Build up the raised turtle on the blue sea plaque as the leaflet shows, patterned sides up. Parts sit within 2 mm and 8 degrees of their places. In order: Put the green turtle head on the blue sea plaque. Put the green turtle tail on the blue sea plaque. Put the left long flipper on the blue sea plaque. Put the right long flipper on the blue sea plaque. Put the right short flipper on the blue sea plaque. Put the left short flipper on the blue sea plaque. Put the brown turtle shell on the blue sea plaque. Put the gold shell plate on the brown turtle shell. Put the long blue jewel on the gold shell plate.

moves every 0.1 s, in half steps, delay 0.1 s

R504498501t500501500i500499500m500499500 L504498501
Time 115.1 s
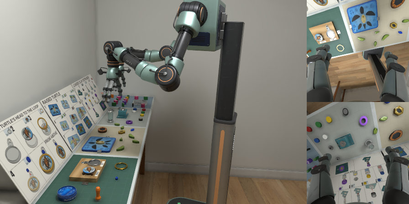C515 R445595698500600500465500406126t500425646i512574647m488574647e524535682 L453581573500600500535500594126t500575645i512426647m488426647e517550535

R513498513500510500500t500509500i500491500m500491500
R528498531500526500500t500512500i500488500m500488500
R551500557500528500500t500511500i500489500m500489500
R570500579500520500500t500508499i500490499m500490499
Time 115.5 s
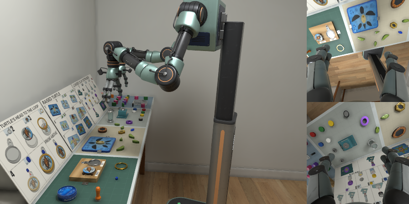C515 R449595702500600500454500411111t500435646i512563647m488563647e526538683 L453582573500600500535500594126t500575645i512426647m488426647e517550535

R583500595500512500500t500506500i500489500m500489500
R585500597500508500500t500506500i500489500m500489500
R585500597500506500500t500506500i500488500m500488500
R585500597500506500500t500507500i500489500m500489500
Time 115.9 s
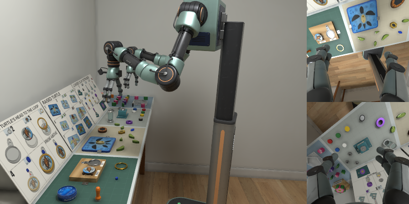C515 R466596721500600500446500416091t500443646i512551647m488551647e539547692 L453581573500600500535500594126t500575645i512426647m488426647e517550535

R583500595500508500500t500508500i500489500m500489500
R585500597500508500500t500508500i500488500m500488500
R585500597500508500500t500509500i500488500m500488500
R581500594500506500500t500509500i500488500m500488500
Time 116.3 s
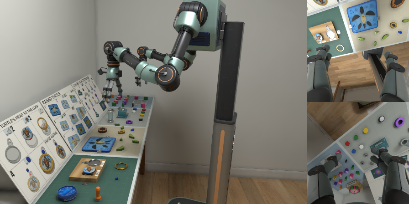C515 R484596742499600500442500419068t500452646i512537647m488537647e555551709 L453581573500600500535500594126t500575645i512426647m488426647e517550535

R583500595500506500500t500509500i500488500m500488500
R585500595500508500500t500511500i500494500m500494500
R583500595500508500500t500512500i500495500m500495500
R583500595500508500500t500512500
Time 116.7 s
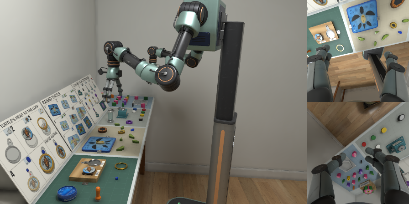C515 R505596765500600500437500422042t500466646i512525647m488525647e576544730 L453581573500600500535500594126t500575645i512426647m488426647e517550535

R582500592500508500500t500502499i500497499m500497499
R583500595500508500500t500504499i500495499m500495499 L500498498
R577500587500506500500i500499500m500499500
R569498577500506500500t500506499i500497499m500497499
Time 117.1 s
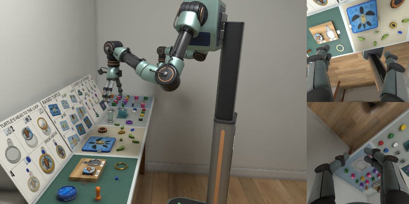C515 R522597785500600500433500426032t500472645i512521646m488521646e588533741 L453581574500600500535500594126t500575645i512426647m488426647e517550535

R558498562500514500500t500508498i500496499m500496499
R546498549500526500500t500500501i500501500m500501500
R532498532502524498500t500502500i500499500m500499500
R514498511t500499501i500504501m500504501
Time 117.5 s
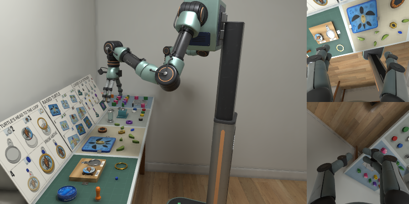C515 R532597796500600500423500436027t500476645i512520646m488520646e592528745 L453581574500600500535500594126t500575645i512426647m488426647e517550535

R502498500500502500500i500503501m500503501
hold
hold
R503496497
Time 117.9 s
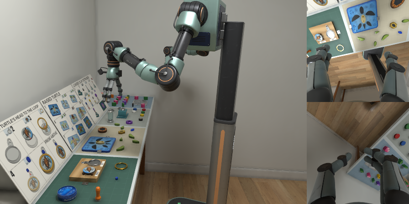C515 R532597797500600500422500437029t500476645i512523647m488523647e592528745 L453581573500600500535500594126t500575645i512426647m488426647e517550535

hold
B500501501
B500506505
B500516514
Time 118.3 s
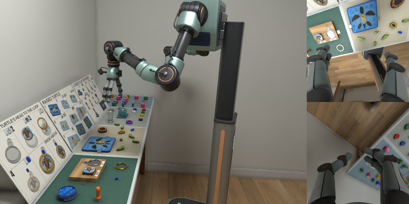C515 R531597796500600499423499437030t500476645i512523647m488523647e591527744 L453581573500600500534500594126t500575645i512426647m488426647e517550534

R499496494 B499528523
B498538531
B498547539
B498554545
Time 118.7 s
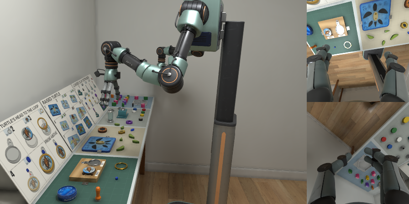C515 R514598780500600499428499431030t500476645i512523647m488523647e581527735 L453581551500600499527501596126t500575645i512426647m488426647e519549520

B497560550
B496564553
B496566555
B496566556
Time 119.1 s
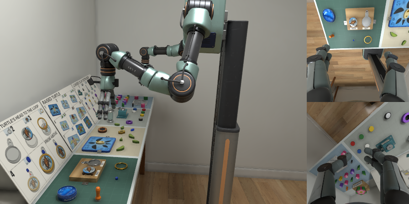C515 R479597737500600500441500420030t500476645i512523647m488523647e550527702 L458581501500600500510500599126t500575645i512426647m488426647e530550479

B496566556
B496561552
B497556547
B497549541
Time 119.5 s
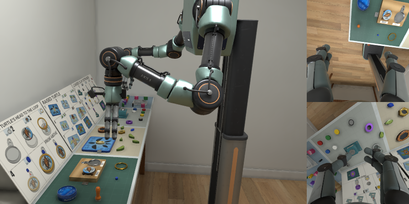C515 R454597692500600500454500411030t500476645i512523647m488523647e530527670 L471582456500600500494500600126t500575645i512426647m488426647e546550447

B498539533
B499531527
B500520517
B500510508
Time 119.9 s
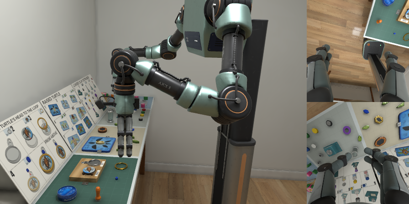C515 R445596670500600500461500408030t500476645i512523647m488523647e523527655 L481581435500600500486500599126t500575645i512426647m488426647e554550434

hold
hold
hold
hold
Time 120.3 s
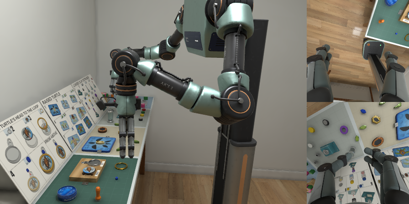C515 R444597669500600500462500408030t500476645i512523647m488523647e521528652 L481581435500600500486500599126t500575645i512426647m488426647e556550431

hold
hold
hold
hold
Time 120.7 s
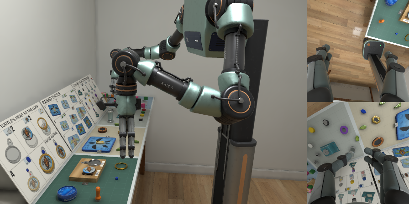C515 R444597668500600500462500408030t500476645i512523647m488523647e521527652 L481581434500600500486500599126t500575645i512426647m488426647e556550431

hold
R502500500 L502500500
R502510498e498512498 L502510498e498512502
R502524498e498528500 L502526498e498528502
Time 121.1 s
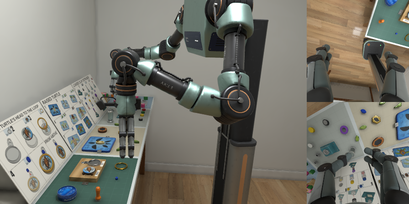C515 R444597669500600500462500408030t500476645i512523647m488523647e521528652 L481581435500600500486500599126t500575645i512426647m488426647e556550431

R502538498e498542498 L502540498e500542502
R502546498e497546495 L502548498e501544504
R502546498e497544495 L502548498e501542504
R502542498e498544498 L504544499e500542502
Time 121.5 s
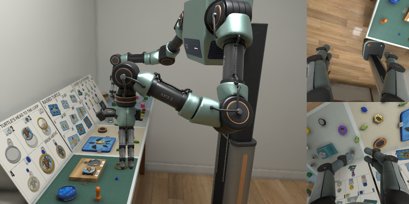C515 R444608669500600500462500408030t500476645i512523647m488523647e521538651 L481592434500600500486500599126t500575645i512426647m488426647e556559432

R502538498e498544500 L504540499e498542502
R502538498e498544498 L502540498e498542502
R502538498e498542498 L502540498e498542502
R502536498e498540500 L502538500e498540502
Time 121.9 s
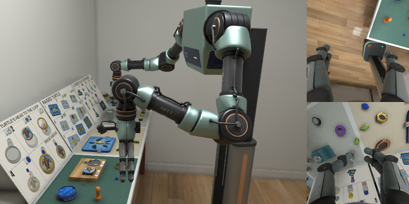C515 R444616669500600500462500408030t500476645i512523647m488523647e521545651 L481600434500600500486500599126t500575645i512426647m488426647e557566432

R502536500e498540500 L502536500e498540502
R502528500e500536502 L502528498e497538497
R502516498e501526504 L502516498e495528495
R502502498
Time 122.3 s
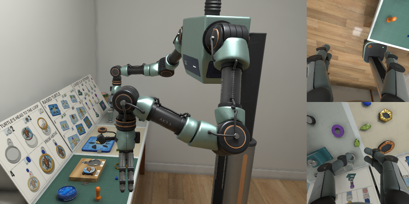C515 R444623669500600500462500408030t500476645i512523647m488523647e521553651 L481608435500600500486500599126t500575645i512426647m488426647e556575432

hold
hold
hold
R502502498
R502522500
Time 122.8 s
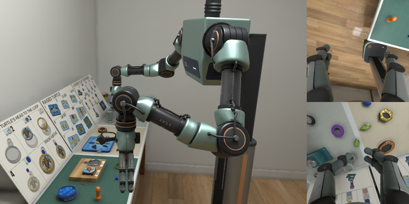C515 R444623669500600500462500408030t500476645i512523647m488523647e521554652 L481608435500600500486500599126t500575645i512426647m488426647e556576431

R503546503
R502558502
R502560502
R502552502502500500500
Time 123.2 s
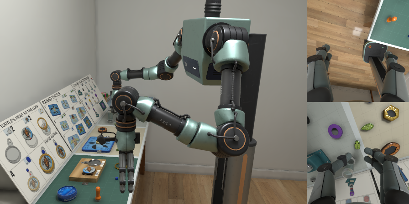C515 R444634669500600499462499408030t500476645i512523647m488523647e518559646 L481608435500600500486500599126t500575645i512426647m488426647e556576431

R504540501
R504522501
R504508501
hold
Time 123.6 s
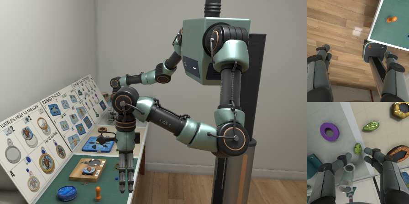C515 R444641670500600500462500408030t500476645i512523647m488523647e517561644 L481608435500600500486500599126t500575645i512426647m488426647e556576431

hold
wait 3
R502496498
R504496499
hold
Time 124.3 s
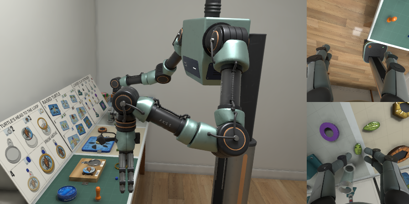C515 R445642670500600500462500408030t500476645i512523647m488523647e517561644 L481608434500600500486500599126t500575645i512426647m488426647e556576431

R502498498
hold
R500500498
R502512498
R502526498
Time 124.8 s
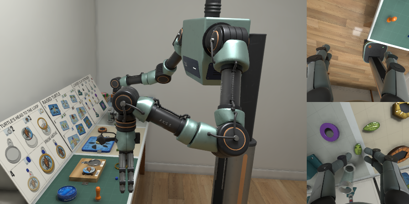C515 R445642670500600500462500408030t500476645i512523647m488523647e517561643 L481608434500600500486500599126t500575645i512426647m488426647e556576431

R500532500
R500530500
R502524498
R502514498
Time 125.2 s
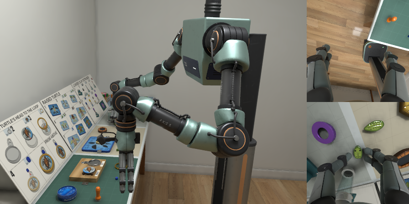C515 R445649670500600500462500408030t500476645i512523647m488523647e513563639 L481608435500600500486500599126t500575645i512426647m488426647e556576431

R502508498
R502506498
hold
R502506500500502500500
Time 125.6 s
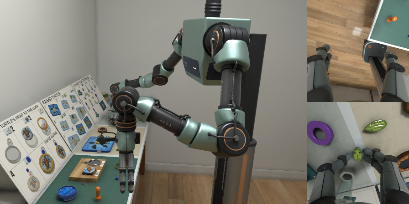C515 R444651669500600500462500408029t500476645i512522646m488522646e512563639 L482608434500600500486500599126t500575645i512426647m488426647e556576431

Rt500499500
hold
R504504501t500499501
R503500503i500502501m500502501
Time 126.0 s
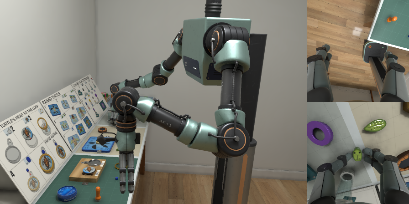C515 R444651669500600500461500408029t500476645i512522646m488522646e512563639 L481608434500600500486500599126t500575645i512426647m488426647e556576431

R505496503
R505494503
R504496501
Ri500500499m500500499
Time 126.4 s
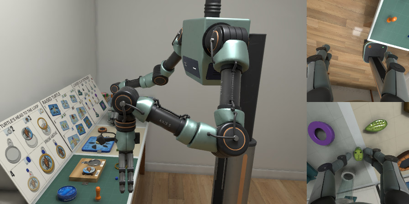C515 R445650670500600500461500408031t500475646i512524647m488524647e513563639 L481608435500600500486500599126t500575645i512426647m488426647e556576431

Ri500499500
Rt500505500i500495500m500495500
Rt500506499i500495500
Rt500506499i500494499
Rt500506500i500494500m500494500
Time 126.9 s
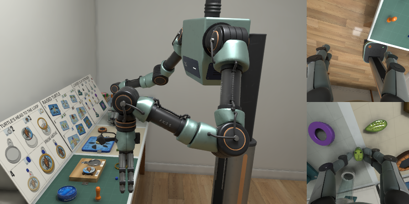C515 R445650670500600500461500408025t500479646i512520647m488521647e513563639 L481608434500600500486500599126t500575645i512426647m488426647e556576431

Ri500495500m500494500
Rt500499500i500501500m500494500
Rt500503499i500498499m500497499
Rt500508497i500495498m500496498
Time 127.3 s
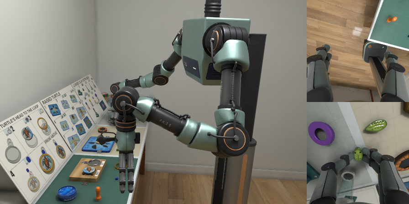C515 R445650670500600500461500408019t500481646i512517647m488516648e513563639 L481608434500600500486500599126t500575645i512426647m488426647e556576431

R502496500t500510496i500494498m500495497
R502486500t500507497i500496499m500496498
R500472498500502500500t500508497i500494498m500494498
R500450492500516500500t500507498
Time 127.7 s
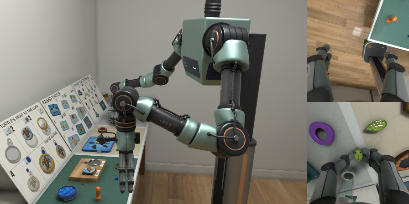C515 R445649670500600500461500408017t500483645i512517647m488517647e513563640 L481608435500600500486500599126t500575645i512426647m488426647e556576431

R496432481500534500500
R489440450500558500500t500508497i500493498m500493498
R482456426500576500500t500509497
R477474411500586500500t500510496i500492497m500492497
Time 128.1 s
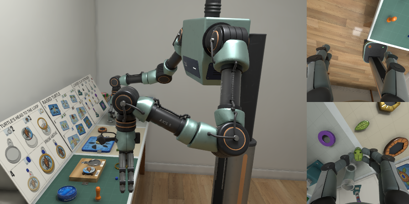C515 R443638665500600500439500421017t500483645i512517647m488517647e518562644 L481608435500600500486500599126t500575645i512426647m488426647e556576431

R473486402498590500500
R472494397498594500500i500492498
R470496395500598500500
R473496393500600500500
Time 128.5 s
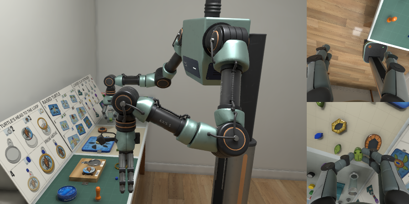C515 R436634641500600500401500484016t500483645i512517647m488517647e514569632 L481608434500600500486500599126t500575645i512426647m488426647e556576431

R472496389500602500500
R470498389500604500500
R470498389500604500500
R472500389500602500500
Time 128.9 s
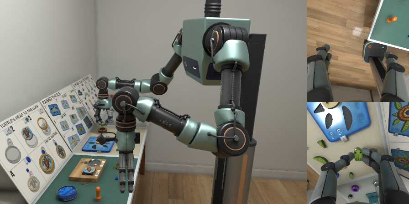C515 R429634618500600500417501556016t500483645i512517647m488517647e507575615 L481608434500600500486500599126t500575645i512426647m488426647e556576431

R472506389500602500500
R473514400502596502500
R478526415502588502500
R485534439500570500500
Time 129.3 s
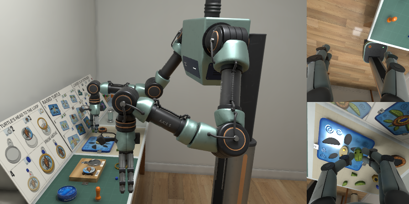C515 R422637595500600500477500597016t500483645i512517647m488517647e501575598 L481608434500600500486500599126t500575645i512426647m488426647e556576431

R493536470498548500500
R498532491500528502500
R502518500
R504506501
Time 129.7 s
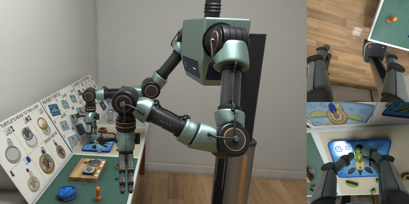C515 R420644589500600500508500600016t500483645i512517647m488517647e499574594 L481608434500600500486500599126t500575645i512426647m488426647e556576431

hold
R502498500500500500500
hold
hold
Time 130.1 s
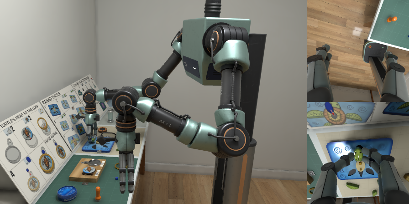C515 R420645589500600500509500600016t500483645i512517647m488517647e499574594 L481608434500600500486500599126t500575645i512426647m488426647e556576431

hold
hold
R502498502
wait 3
R501500504
R503502505
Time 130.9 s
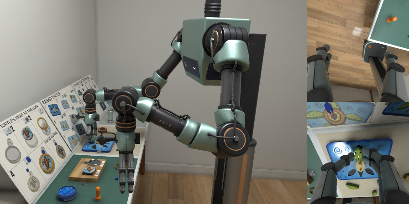C515 R420645589500600500509500600016t500483645i512517647m488517647e499574594 L481608434500600500486500599126t500575645i512426647m488426647e556576431

R503504505500498500500
R501504504
R502504502
R502506502
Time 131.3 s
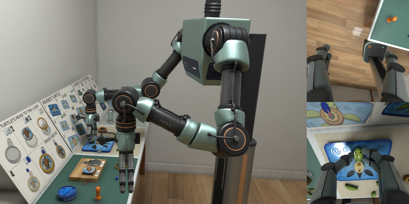C515 R420646590500600500508500600016t500483645i512517647m488517647e499573594 L481608434500600500486500599126t500575645i512426647m488426647e556576431

R504508501
R502506500
R502504500
R502502500
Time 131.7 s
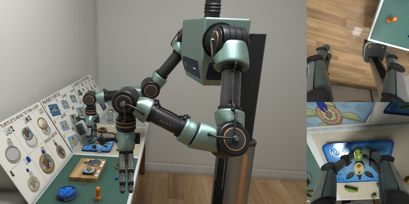C515 R420648590500600500508500600016t500483645i512517647m488517647e498573594 L481608434500600500486500599126t500575645i512426647m488426647e556576431

hold
hold
Rt500507498i500493498m500495499
Rt500502499i500498499m500498499
R502500500t500499500i500501500m500501500
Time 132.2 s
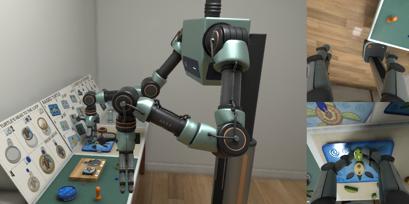C515 R420648590500600500508500600017t500483645i512517647m488517647e498573594 L481608434500600500486500599126t500575645i512426647m488426647e556576431

Rt500498500i500502500m500502500
Rt500497500i500504500m500503500
Rt500496500i500505500m500504500
Rt500496500m500504500
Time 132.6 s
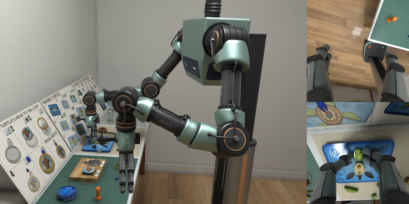C515 R420648590500600500508500600022t500480645i512519647m488519647e498573594 L481608434500600500486500599126t500575645i512426647m488426647e556576431

Rt500496500i500504500m500504500
R502498500m500504500
R502488502t500498500
R503474503498496500500m500501500
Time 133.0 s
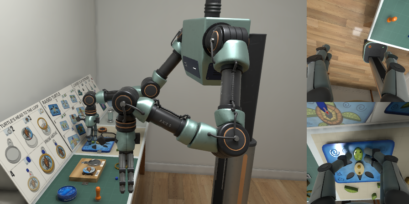C515 R420648590500600500508500600029t500477645i512523646m488523647e498573594 L481608434500600500486500599126t500575645i512426647m488426647e556576431

R513452507498482500500t500501500i500500501m500499500
R528438512500466500500t500501500i500499500
R550448526500446500500
R574466537500428500500m500499500
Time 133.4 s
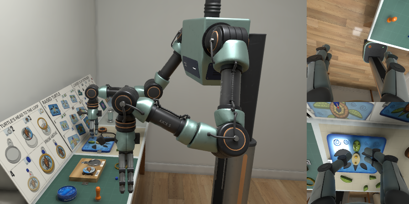C515 R424638591500600500489500599029t500477645i512523647m488523647e502576597 L481608434500600500486500599126t500575645i512426647m488426647e556576431

R585484542500420500500
R587494542498418500500
R587502542498418498500
R585506542500420498500
